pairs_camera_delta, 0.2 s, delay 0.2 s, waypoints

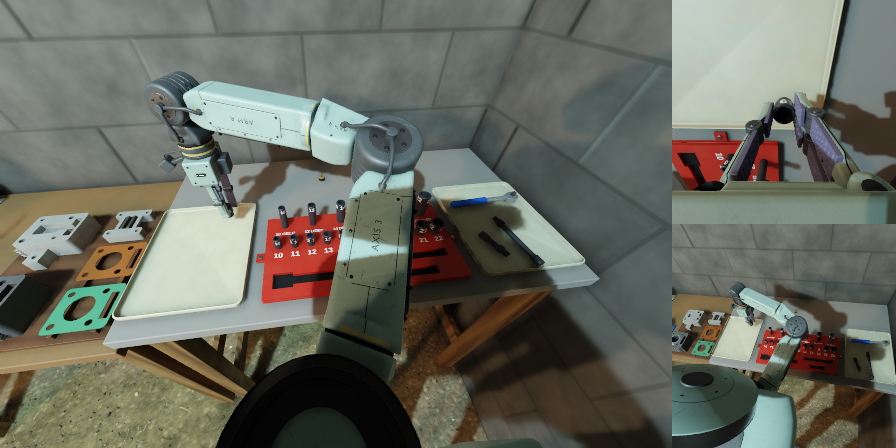R -269 -43 585, 0 68 73, -14 -72 68, 25. Base. Camera 459, 0 -69 -73

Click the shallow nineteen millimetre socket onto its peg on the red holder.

position x=+71 y=-33 z=-46 rotation rx=-0.3 ry=+0.0 rz=-0.3 grip=-24 | base forward=+0 left=+0 turn_left=+0.0
